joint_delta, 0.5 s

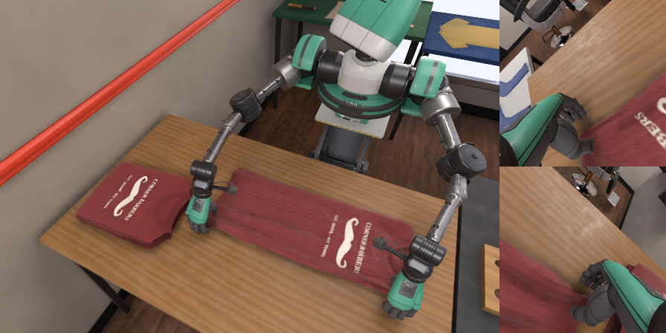R joints 80 30 -59 44 60 -74 10, 677 -302 833, -33 -1 -95, 95 0 -33, 44, tips 15 17 124, 21 76 125, 4 76 125, -13 77 121, -28 79 110. L joints 81 33 -66 51 65 -74 16, 667 290 833, -33 0 -95, -95 -1 33, 44, tips 15 -17 124, 21 -77 126, 4 -77 126, -13 -77 121, -28 -79 109. Torso joints 211. Base. Camera 1127 102 1746, -59 -32 -74, -45 89 -3

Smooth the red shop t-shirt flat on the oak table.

R485541486571488609541501t500500500i500500500m500500500r500500500l500500500 L479535511567454600541501t500500500i500501500m500500500r500500500l500500500 B500500500
